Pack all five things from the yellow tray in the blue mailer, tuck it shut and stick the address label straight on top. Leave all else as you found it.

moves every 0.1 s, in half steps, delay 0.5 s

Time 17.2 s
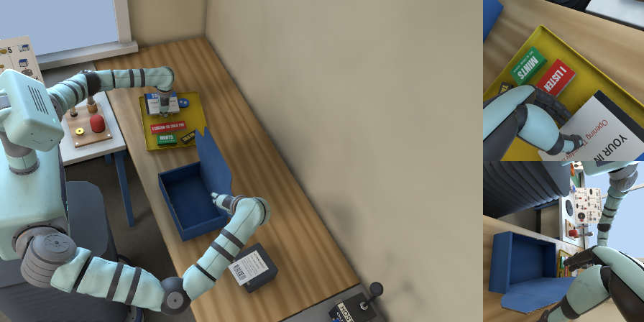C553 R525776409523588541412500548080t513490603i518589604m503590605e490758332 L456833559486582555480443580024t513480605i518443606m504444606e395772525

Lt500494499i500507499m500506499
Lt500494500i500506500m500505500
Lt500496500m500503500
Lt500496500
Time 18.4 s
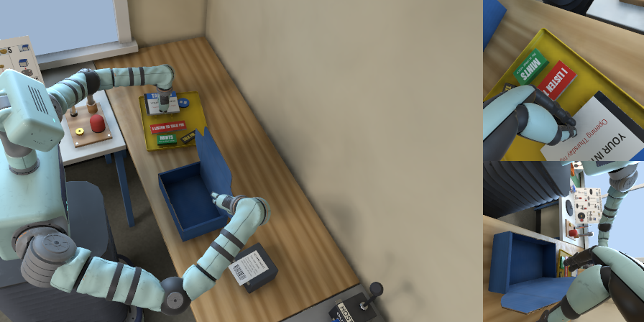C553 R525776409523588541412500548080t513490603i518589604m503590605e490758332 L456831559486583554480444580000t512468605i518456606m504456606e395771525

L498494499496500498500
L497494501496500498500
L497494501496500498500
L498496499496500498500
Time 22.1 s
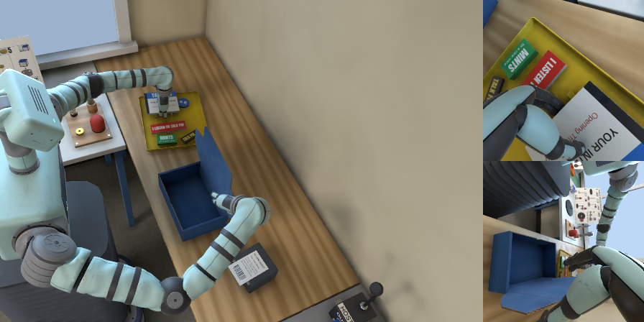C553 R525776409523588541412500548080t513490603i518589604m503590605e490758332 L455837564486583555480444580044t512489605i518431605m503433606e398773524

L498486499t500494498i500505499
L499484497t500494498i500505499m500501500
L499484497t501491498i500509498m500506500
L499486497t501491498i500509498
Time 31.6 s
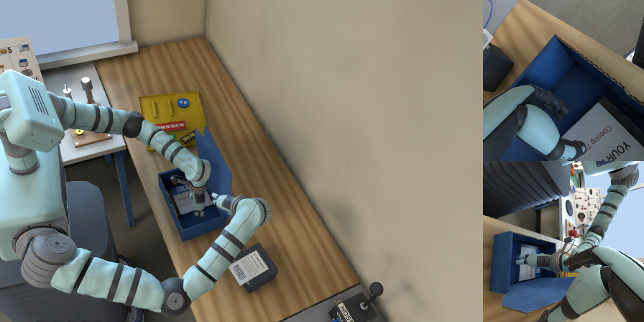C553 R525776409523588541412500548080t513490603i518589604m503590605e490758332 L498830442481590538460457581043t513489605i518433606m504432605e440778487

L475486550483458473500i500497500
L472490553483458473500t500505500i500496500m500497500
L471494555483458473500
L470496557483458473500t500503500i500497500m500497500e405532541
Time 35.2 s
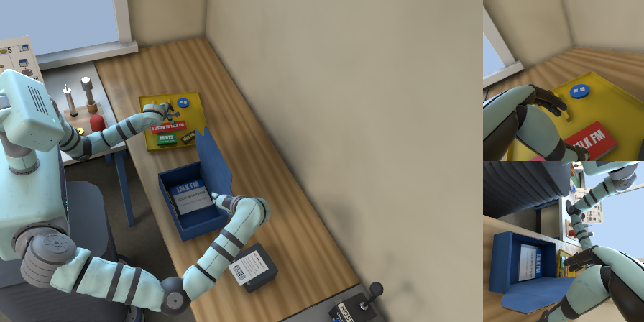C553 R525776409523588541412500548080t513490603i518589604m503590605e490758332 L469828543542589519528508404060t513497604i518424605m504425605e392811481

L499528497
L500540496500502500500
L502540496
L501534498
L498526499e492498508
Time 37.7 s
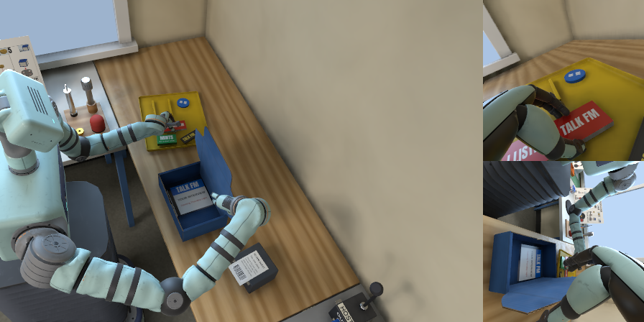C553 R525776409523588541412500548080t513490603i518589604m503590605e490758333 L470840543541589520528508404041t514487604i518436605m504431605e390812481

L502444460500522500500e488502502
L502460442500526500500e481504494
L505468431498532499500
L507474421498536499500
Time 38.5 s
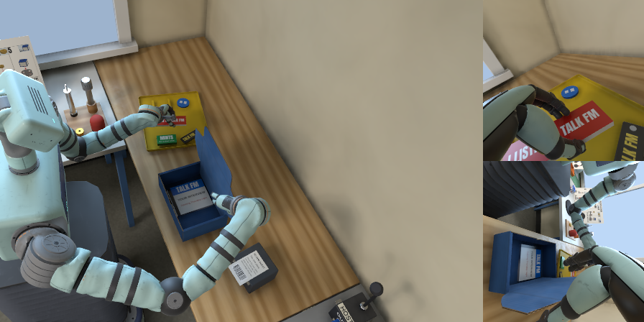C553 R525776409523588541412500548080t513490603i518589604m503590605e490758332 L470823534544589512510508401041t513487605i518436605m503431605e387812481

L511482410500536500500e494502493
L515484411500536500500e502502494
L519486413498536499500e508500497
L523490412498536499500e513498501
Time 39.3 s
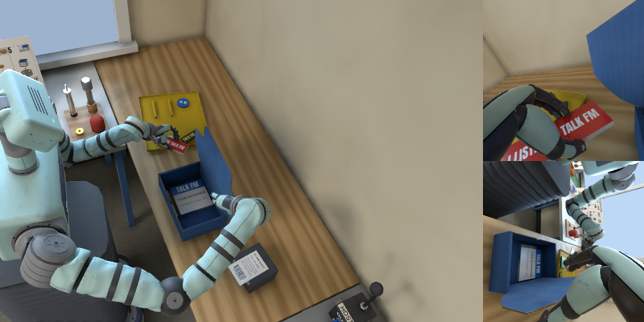C553 R525776409523588541412500548080t513490603i518589604m503590605e490758333 L475814495544589488457509410041t514487604i518436605m503431605e380814476

L529502423498536499500
L527506429500534500500
L526514431500530500500
L524518441498524499500
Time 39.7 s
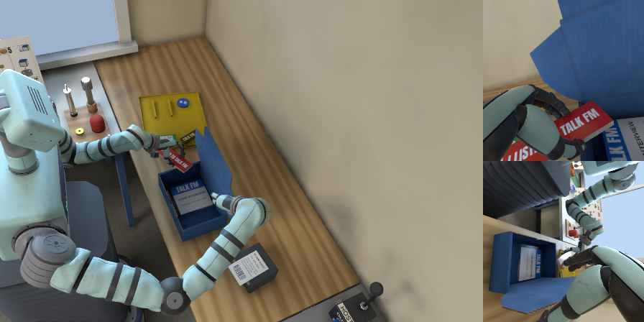C553 R525776409523588541412500548080t513490603i518589604m503590605e490758333 L481814476539589476435508425041t514487604i518436605m503431605e384814475

L518520456498518499500
L511516474498512499500
hold
hold
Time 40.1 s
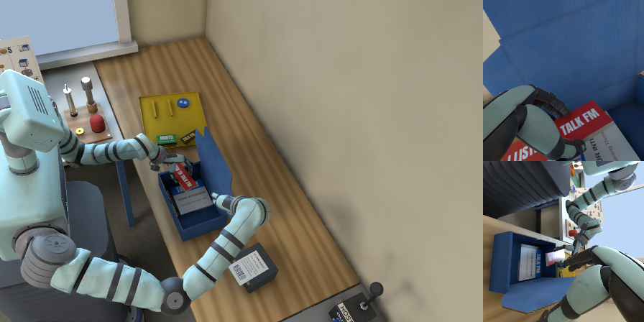C553 R525776409523588541412500548080t513490603i518589604m503590605e490758333 L487815458531589467417508444041t514487604i518436605m503431605e390813476

L498498499
L498498499
L499506502e500496511
L499520502500502500500
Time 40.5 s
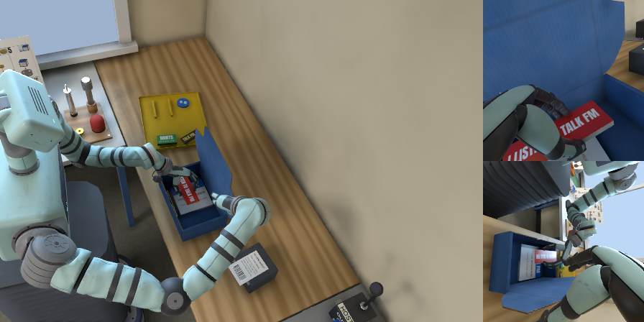C553 R525776409523588541412500548080t513490603i518589604m503590605e490758332 L492820448526589462410508457041t514487604i518436605m503431605e394813476

L499536502
L498550504
L498554504
L497548501
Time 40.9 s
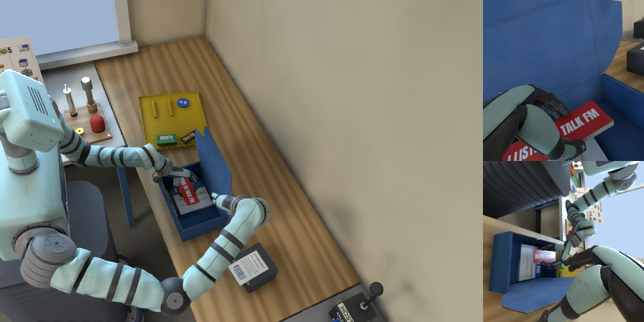C553 R525776409523588541412500548080t513490603i518589604m503590605e490758332 L492820448526589462410508457041t514487604i518436605m503431605e394813476

L497536501
L497524501
L497514501t500494500i500502500m500503500
L498506499t500501500i499500500m500501500
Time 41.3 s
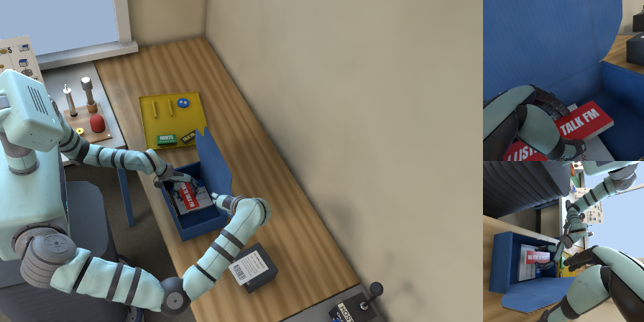C553 R525776409523588541412500548080t513490603i518589604m503590605e490758333 L492830448525589461410507458041t514487604i518436605m503431605e392812478

Li500499500m500499500
Lt500501500i500498500m500498500
Lt500502500i500497500m500497500
Lt500503500i500496500m500497500
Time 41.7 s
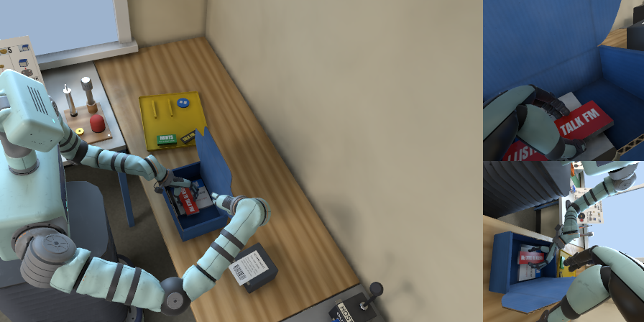C553 R525776409523588541412500548080t513490603i518589604m503590605e490758333 L492838449525589461410507458041t514487604i518436605m503431605e389813478

Lt500507500i500490500m500493500
Lt499508500i500489500m500493500
Lt498508500m500494500
L498496499t498507500i500498500
L498482499t497506499i500501500m500502500
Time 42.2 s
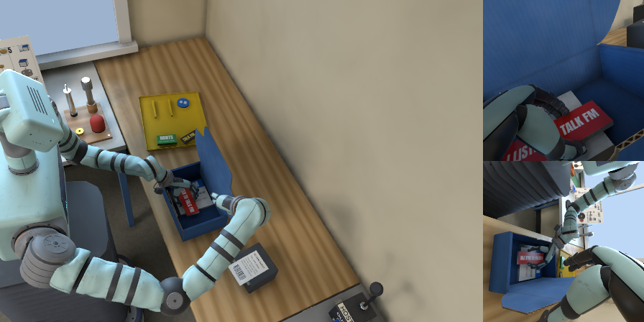C553 R525776409523588541412500548080t513490603i518589604m503590605e490758333 L492838448525589462410508458045t514489604i518435605m503429605e389813478

L497460501i500502500m500504500
L497432501t499499500
L498408499t500498500m500501500e528494505
L492408514504502500500t501497500m500501500
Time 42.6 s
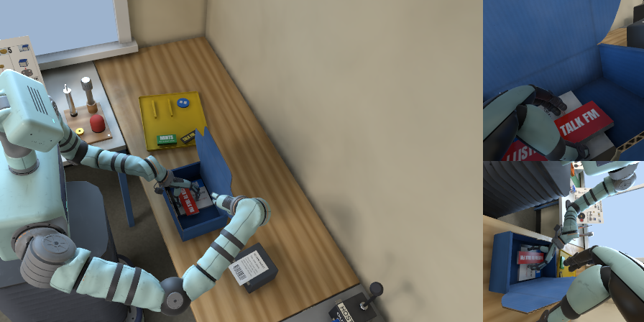C553 R525776409523588541412500548080t513490603i518589604m503590605e490758333 L492838449525589461410507458059t514494605i518424605m503422605e389813478

L485424535506504500500t501499500i500498500m500499500
L477448555510508502500t501501500i500497500m500498500
L470468572519514501500t500500501i500499500m500499500
L464480587521514502500t500503500i500497500m500496500
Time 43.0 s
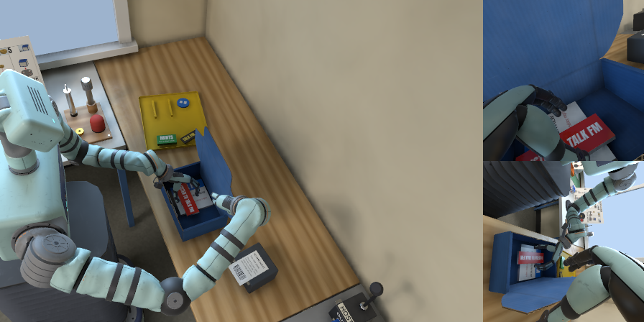C553 R525776409523588541412500548080t513490603i518589604m503590605e490758333 L492827449525589461410507458060t512499604i518426605m503425605e391813478

L461488594521514502500t500500501i500500501m501500500
L460492598523516503500t500505500i500495500m500495500
L461492599523516503500t500501500i500499500m500499500
L468494599521514502500t500505500i500495500m500495500
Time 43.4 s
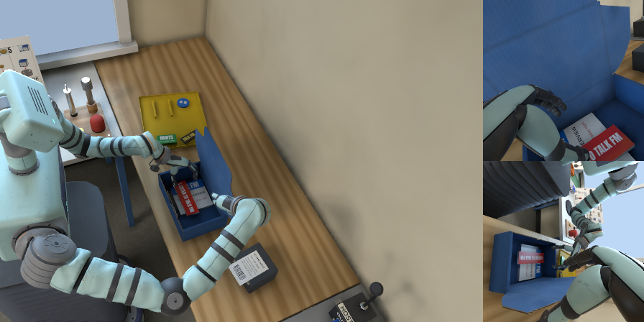C553 R525776409523588541412500548080t513490603i518589604m503590605e490758333 L488813458523591467408510463060t513497604i518424605m503424605e394810484

L477498599522514500500
L485504600523514501500m500497500
L495508602523514503500
L501510602523514503500e494468530
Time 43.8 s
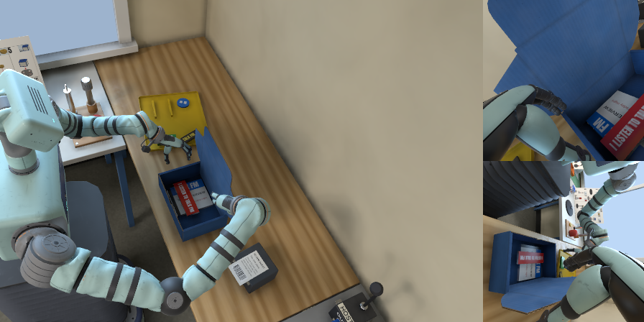C553 R525776409523588541412500548080t513490603i518589604m503590605e490758332 L480811480519596480404514476066t513500605i518421605m504421605e385803500

L505510604523514501500e502474522
L506512602522514500500e507474520
L506512602523514503500e514476519
L506512602523514501500
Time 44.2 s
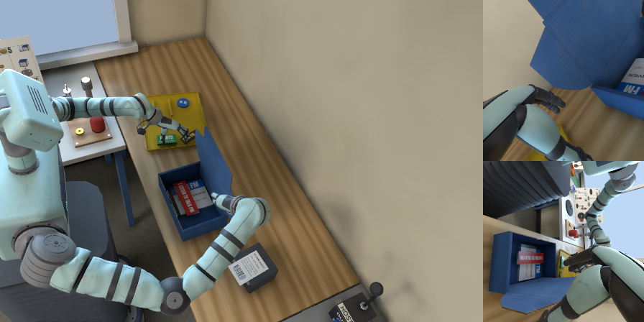C553 R525776409523588541412500548080t513490603i518589604m503590605e490758332 L475812503516599495402515490074t513504605i518417605m504418605e375793512

L506512602523514501500
L508512601523514501500
L506514600523514501500
L505514597523514501500
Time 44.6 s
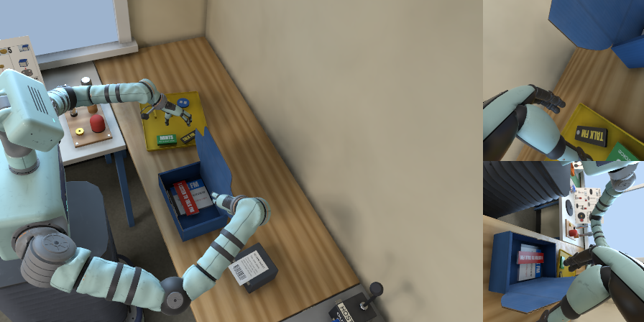C553 R525776409523588541412500548080t513490603i518589604m503590605e490758333 L477815527515598509401515503074t513504605i518417606m504418605e375786518

L504514590523514501500
L499518582523514503500
L495524576521512502500
L491528559516508502500
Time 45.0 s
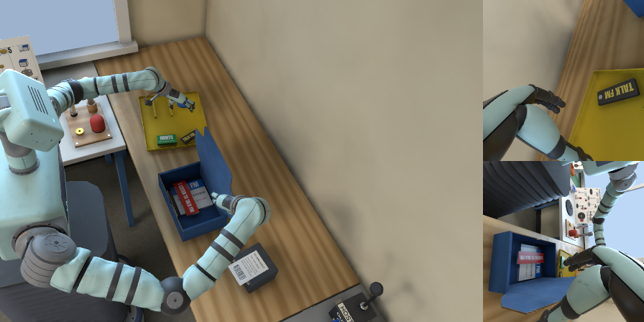C553 R525776409523588541412500548080t513490603i518589604m503590605e490758332 L479819551516596524402512517074t513504605i518417606m504418605e380781521

L487528536512506503500
L489516517508504501500
L495504502
hold
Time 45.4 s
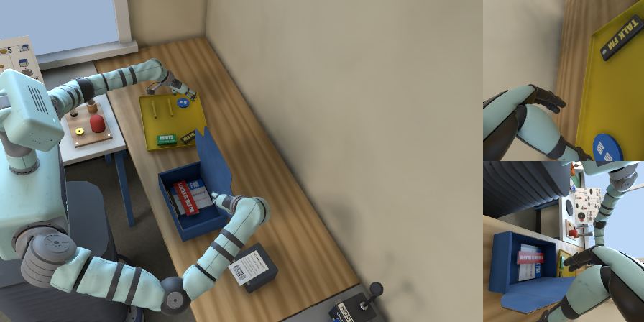C553 R525776409523588541412500548080t513490603i518589604m503590605e490758332 L479823572518591537405507529074t513504605i518417606m504418605e389779522

hold
hold
hold
hold
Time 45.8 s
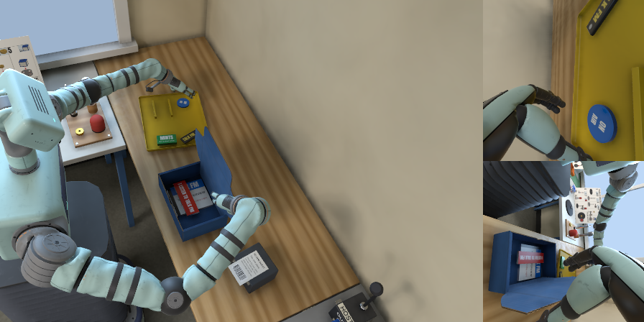C553 R525776409523588541412500548080t513490603i518589604m503590605e490758332 L477828580519588543406504533074t513504605i518417606m504418605e395778521

L500494494
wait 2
L497516497
L495538496
L494540498
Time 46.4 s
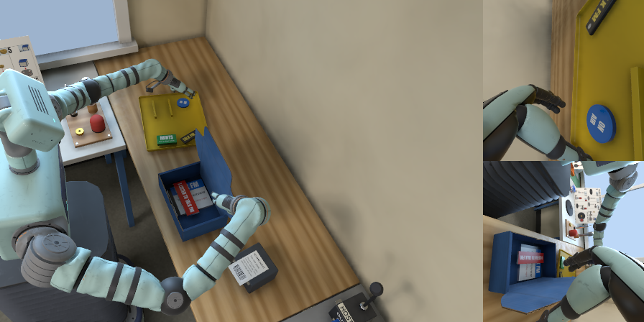C553 R525776409523588541412500548080t513490603i518589604m503590605e490758332 L477829580519588543406504533074t513504605i518417606m504418605e395779521

L497536497
L499528497
L497520497
L497508497
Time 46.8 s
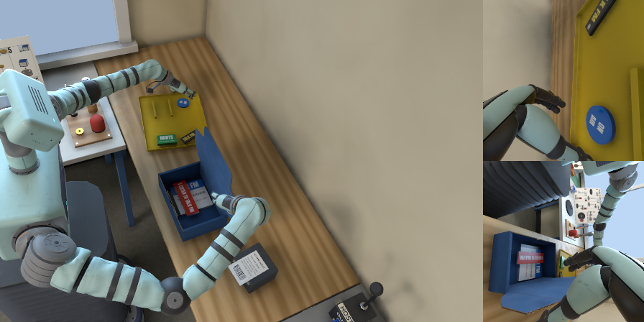C553 R525776409523588541412500548080t513490603i518589604m503590605e490758332 L477830579519588543406504533074t513504605i518417606m504418605e396779521

hold
hold
Lt501498500i500502500m500503500
Lt501493500i500508500m500508500
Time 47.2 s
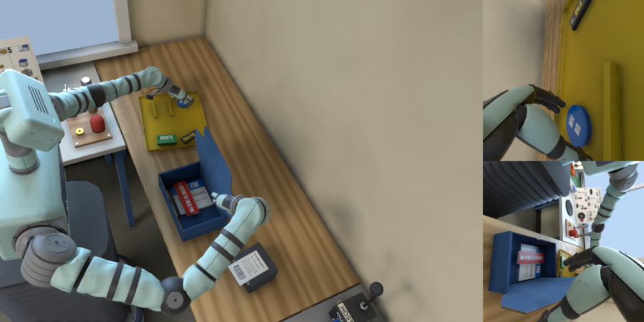C553 R525776409523588541412500548080t513490603i518589604m503590605e490758332 L477840579519588543406504533074t513504605i518417606m504418605e400781518

Lt501489500i500511500m500512500
Lt501489500i500511500m500512500
Lt501489500i500511500m500507500
Lt501491500i500504500m500505500
Lt501500500i500500499m499500500
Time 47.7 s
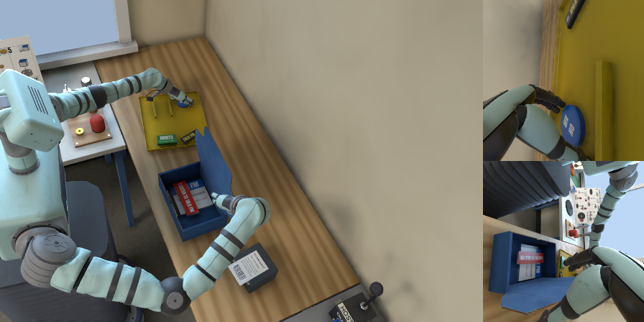C553 R525776409523588541412500548080t513490603i518589604m503590605e490758332 L477841579519588543406504533074t512504605i518418606m504418605e401781518

Lt501497500i500503500m500501500
Lt501493500i500506500m500502500
Lt501490499i500508500m500503499
Lt501490500
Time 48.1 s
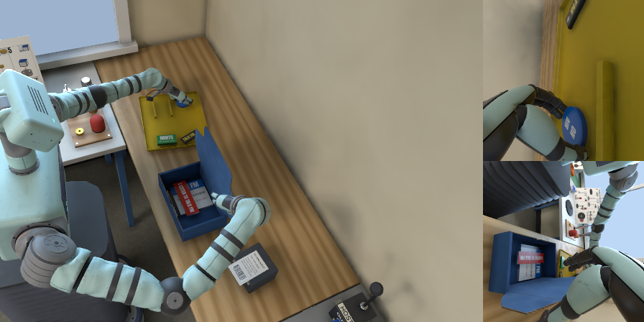C553 R525776409523588541412500548080t513490603i518589604m503590605e490758332 L477841579519588543406504533052t512494605i518428605m504431605e401781518

Lt501489499i500510499m500504499
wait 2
L498480499
L497458497
L498432490
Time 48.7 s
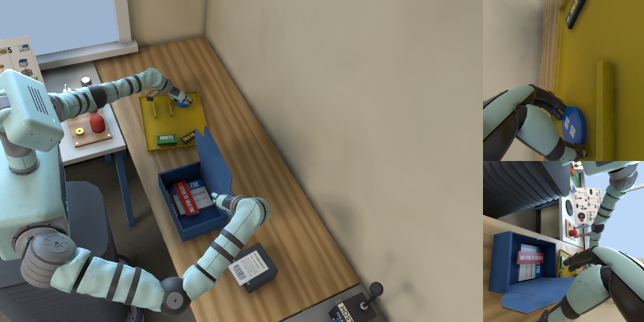C553 R525776409523588541412500548080t513490603i518589604m503590605e490758332 L477841579519588543406504533049t512492605i518428605m503433605e401781518

L497422477
L497436455
L497456434
L497472412
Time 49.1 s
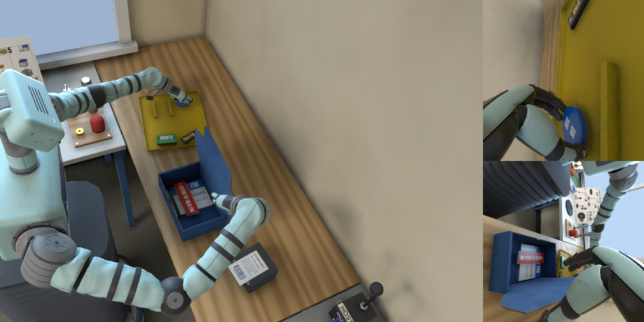C553 R525776409523588541412500548080t513490603i518589604m503590605e490758332 L477838579519588543406504533049t512493604i518429605m503433605e400781518

L496480399
L495482392e459516489
L496482388e470522483
L498482389e481522483
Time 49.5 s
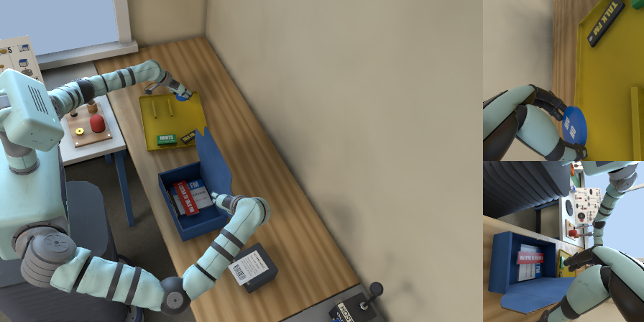C553 R525776409523588541412500548080t513490603i518589604m503590605e490758332 L476825572518588543406503533048t512493604i518429605m503433605e389780522

L496482390e488524482
L496482390e496528479
L498482391t502488500i499508500e503530477
L498482389e511532474
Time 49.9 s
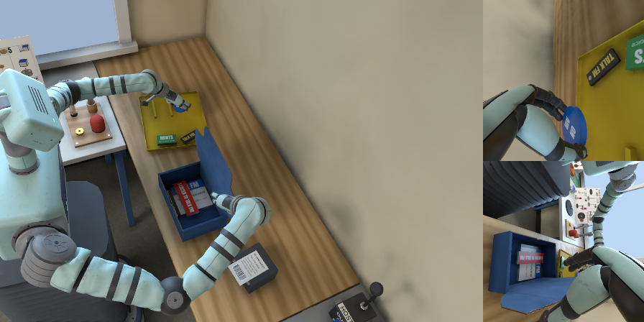C553 R525776409523588541412500548080t513490603i518589604m503590605e490758332 L476821550519588544406504533048t512493604i518430605m503433605e377782521

L496482388e519534471
L498484391e526534469
L502486395e534536464
L510488396e546538456
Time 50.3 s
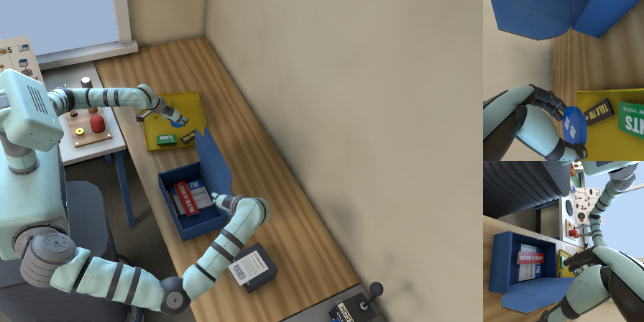C553 R525776409523588541412500548080t513490603i518589604m503590605e490758333 L475818526519588543406504533048t512493604i518430605m503434605e373787517

L518492395
L526498396
L530502402
L530510411t500489499
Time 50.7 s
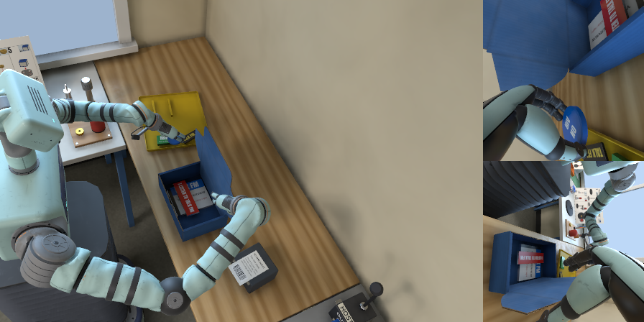C553 R525776409523588541412500548080t513490603i518589604m503590605e490758333 L475815502519588543406504533048t513492605i518429605m503433605e376795510

L530518422
L523522440
L513520462
L505512483
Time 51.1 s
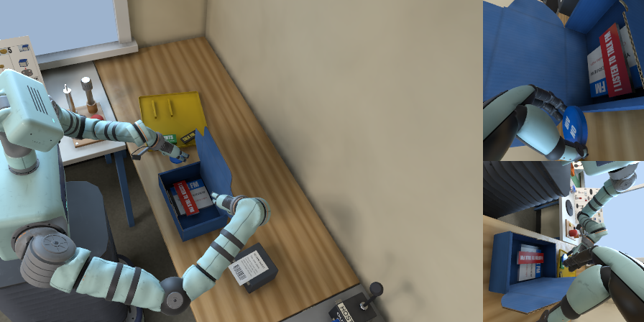C553 R525776409523588541412500548080t513490603i518589604m503590605e490758333 L480814479519588543406504533048t513492605i518429605m503433605e388803499

hold
hold
hold
hold
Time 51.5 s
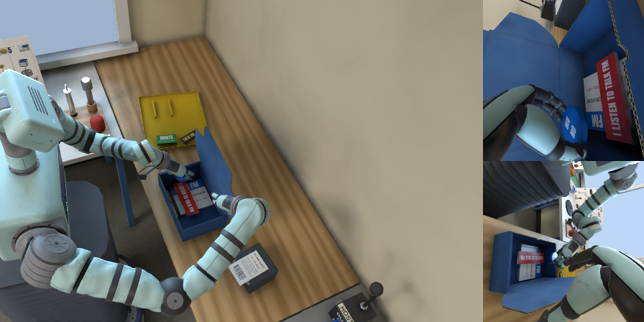C553 R525776409523588541412500548080t513490603i518589604m503590605e490758333 L486818464518588543406503533048t513492605i518429605m503433605e397808488

hold
L497498501t499488499m501503500
hold
L499498502
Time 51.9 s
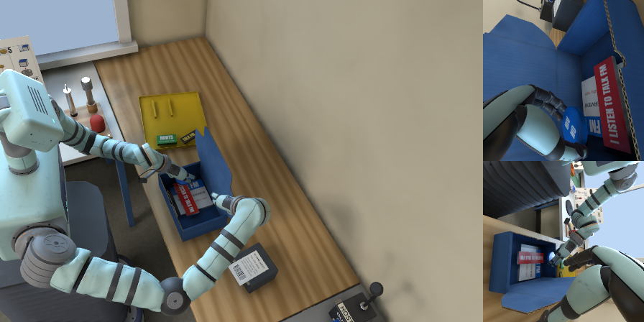C553 R525776409523588541412500548080t513490603i518589604m503590605e490758332 L487820462519588543406504533049t513492605i518429605m503433605e398808486

hold
hold
hold
L499518497
L501542498
